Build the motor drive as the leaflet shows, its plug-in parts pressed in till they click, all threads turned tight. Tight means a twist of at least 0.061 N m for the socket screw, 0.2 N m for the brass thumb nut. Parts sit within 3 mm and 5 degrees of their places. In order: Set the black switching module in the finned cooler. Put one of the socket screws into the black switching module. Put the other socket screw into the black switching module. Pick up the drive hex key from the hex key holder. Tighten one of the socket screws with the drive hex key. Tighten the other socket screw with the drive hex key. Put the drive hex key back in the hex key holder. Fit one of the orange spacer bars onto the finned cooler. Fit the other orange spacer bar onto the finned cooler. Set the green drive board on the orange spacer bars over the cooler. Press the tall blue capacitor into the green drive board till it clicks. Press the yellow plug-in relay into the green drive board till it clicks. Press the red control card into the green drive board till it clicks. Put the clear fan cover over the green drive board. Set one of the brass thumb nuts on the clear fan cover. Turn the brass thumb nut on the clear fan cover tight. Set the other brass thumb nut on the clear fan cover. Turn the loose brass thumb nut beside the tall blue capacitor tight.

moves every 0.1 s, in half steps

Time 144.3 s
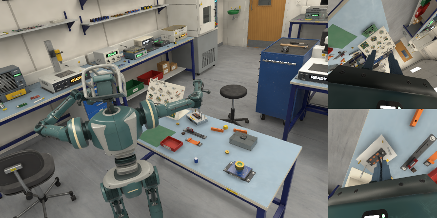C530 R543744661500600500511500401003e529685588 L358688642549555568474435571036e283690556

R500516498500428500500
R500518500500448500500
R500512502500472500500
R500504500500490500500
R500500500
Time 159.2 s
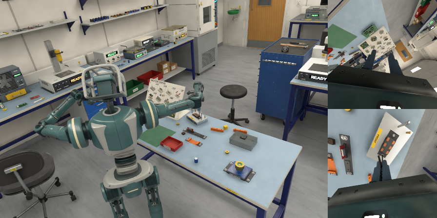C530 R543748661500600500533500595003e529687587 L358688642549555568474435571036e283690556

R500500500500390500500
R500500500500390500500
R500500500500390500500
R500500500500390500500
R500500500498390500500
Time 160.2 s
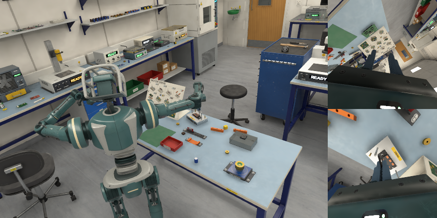C530 R543748661500600500400500493003e529687588 L358688642549555568474435571036e283690556

R500500500500390500500
R500500500500390500500
R500500500500390500500
R500500500500390500500
R500500498500390500500
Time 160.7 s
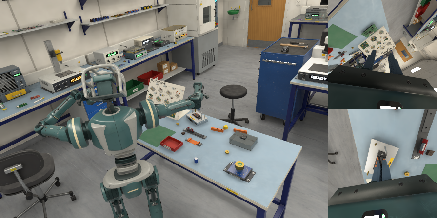C530 R543748661500600500459500409003e529687588 L358688642549555568474435571036e283690556

R500500498500390500500
R500498500500392500500
R500498500500402500500
R500500500500414500500e502492500
R500500500500432500500
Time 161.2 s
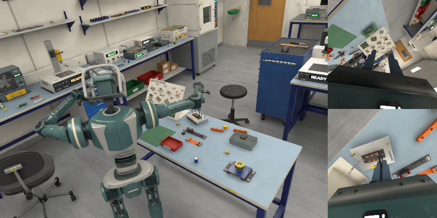C530 R543748661500600500540500408003e529687587 L358688642549555568474435571036e283690556

R500500502500450500500
R500500500500472500500
R500500500
hold
hold
R500502500
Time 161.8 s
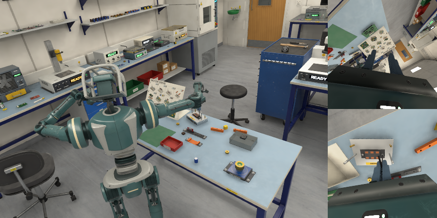C530 R543748661500600500566500425003e529686587 L358688642549555568474435571036e283690556

hold
R500504500
R500506500
R500506500
R500506500
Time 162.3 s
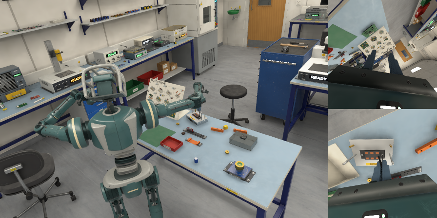C530 R543749661500600500566500425003e529687588 L358688642549555568474435571036e283690556

hold
hold
hold
hold
R500502500500518500500
R500500500500538500500
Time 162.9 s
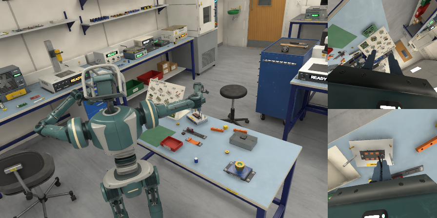C530 R543750661500600500559500419003e529687588 L358688642549555568474435571036e283690556

R500500500500560500500
R500500500500576500500
R500500500500592500500
R500500500500604500500
R500500500500610500500
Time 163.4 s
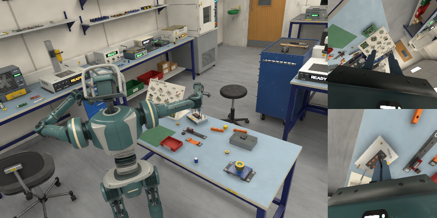C530 R543750661500600500486500401003e529687588 L358688642549555568474435571036e283690556

R500500500500612500500
R500500500500612500500
R500500500500612500500
R500500500500612500500
R500500500500612500500
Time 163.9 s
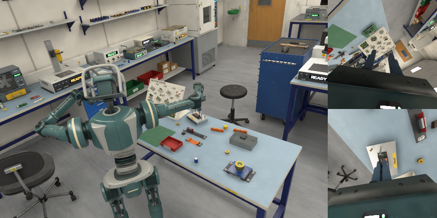C530 R543750661500600500414500450003e529687588 L358688642549555568474435571036e283690556

R500500500500610500500
R500500500500610500500
R500500500500612500500
R500500500502612500500
R500500500502612500500
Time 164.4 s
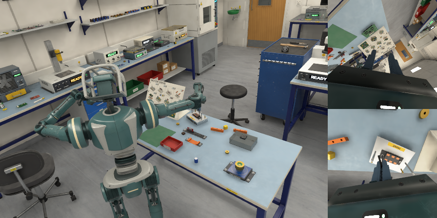C530 R543750661500600500416500554003e529687588 L358688642549555568474435571036e283690556

R500500500500612500500
R500500502500612500500
R500500502500612500500
R500500500502612500500
R500500500502612500500
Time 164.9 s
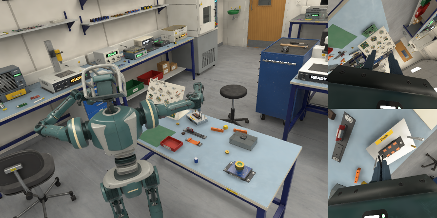C530 R543750661500600500500500600003e529688588 L358688642549555568474435571036e283690556

R500500500500610500500
R500500502500612500500e501494504
R498500500500612500500
R500500500502610500500
R500500500500600500500
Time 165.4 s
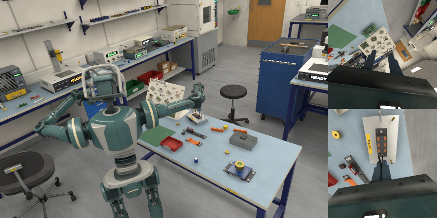C530 R543750661500600500578500563003e529687587 L358688642549555568474435571036e283690556

R500500502500588500500
R498500502500570500500
R500500500500550500500
R500498500500520500500
R500496500500496500500
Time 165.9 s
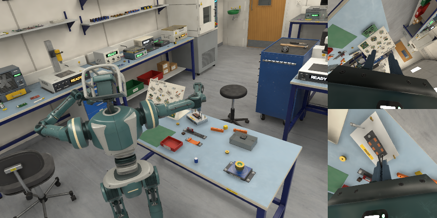C530 R543750661500600500599500515003e529687588 L358688642549555568474435571036e283690556

R500494500500488500500
R500492500500490500500
R500496500500480500500
R500498500500464500500
R500500500500444500500
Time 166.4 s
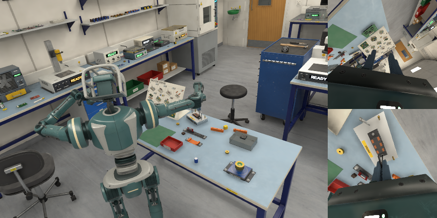C530 R543748661500600500593500536003e529687588 L358688642549555568474435571036e283690556

R500500500500426500500
R500500500500408500500
R500500500500396500500
R500500500500392500500
R500500500500390500500
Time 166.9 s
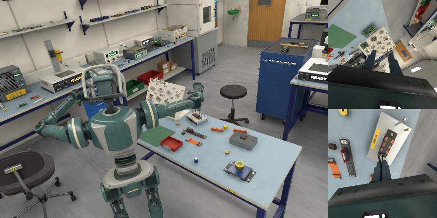C530 R543748661500600500542500591003e529687587 L358688642549555568474435571036e283690556

R500500500500390500500
R500500500500390500500
R500500500500390500500
R500500500500390500500
R500500500498390500500
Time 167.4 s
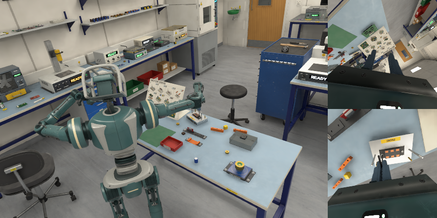C530 R543748661500600500439500580003e529687587 L358688642549555568474435571036e283690556

R500500500498390500500
R500500500500390500500
R500500500500390500500
R500500500500390500500
R500500500500390500500
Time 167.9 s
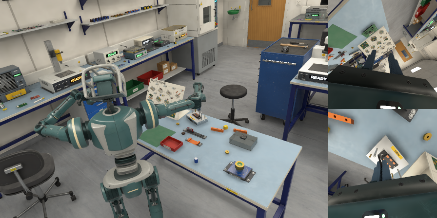C530 R543748661500600500400500493003e529687587 L358688642549555568474435571036e283690556

R500500500500390500500
R500500500500390500500
R500500500498390500500
R500500500498392500500
R500500500500390500500
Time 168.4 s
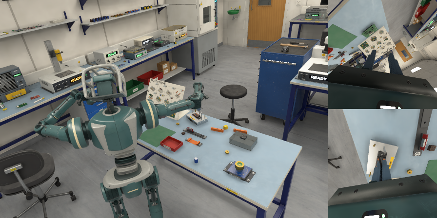C530 R543748661500600500450500414003e529687588 L358688642549555568474435571036e283690556

R500500500500390500500
R500500500500390500500
R500500500500392500500
R500500500500402500500e502492500
R500498500500414500500
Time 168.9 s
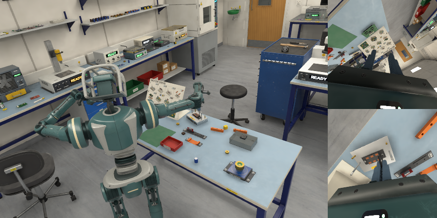C530 R543749661500600500533500405003e529687588 L358688642549555568474435571036e283690556

R500498500500432500500
R500502500500450500500
R500500500500472500500
R500500500
hold
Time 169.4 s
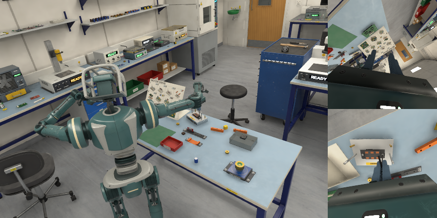C530 R543748661500600500566500425003e529687588 L358688642549555568474435571036e283690556

hold
R500502500
hold
R500504500
R500506500
R500506500
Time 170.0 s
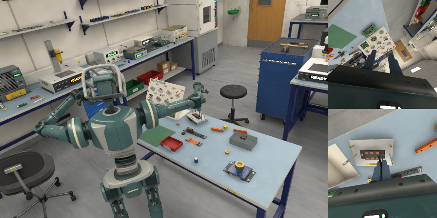C530 R543749661500600500565500424003e529687588 L358688642549555568474435571036e283690556

R500506500
hold
hold
hold
R500502500500516500500
R500500500500538500500
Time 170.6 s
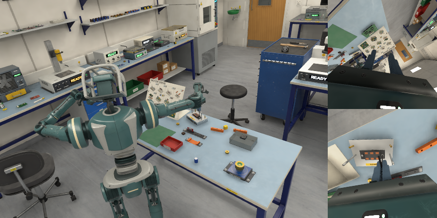C530 R543750661500600500565500424003e529687588 L358688642549555568474435571036e283690556

R500500500500560500500
R500500500500576500500
R500500500500592500500
R500500500500604500500
R500500500500610500500
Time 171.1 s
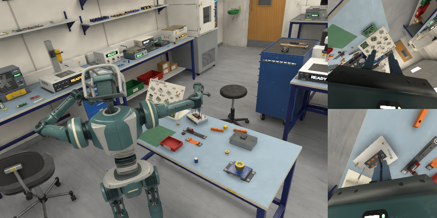C530 R543750661500600500496500400003e529687588 L358688642549555568474435571036e283690556

R500500500500612500500
R500500500500612500500
R500500500500612500500
R500500500500610500500
R500500500500610500500
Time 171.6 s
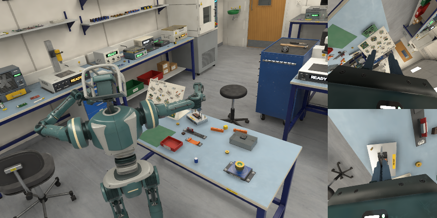C530 R543750661500600500419500441003e529687588 L358688642549555568474435571036e283690556

R500500500502612500500
R500500500502612500500
R500500500500612500500
R500500502500612500500
R500500500500612500500
